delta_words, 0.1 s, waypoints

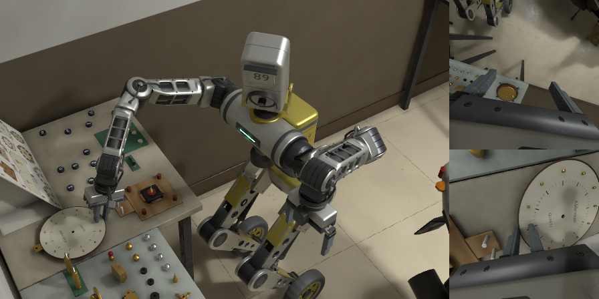R -374 1444 1152, -22 97 -13, -82 -26 -51, 19. L 206 1135 858, 0 100 0, 62 0 -78, 110. Base. Camera 1469, 1 70 71, 100 -1 0

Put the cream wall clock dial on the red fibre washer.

R right 0 close 19 B500500500
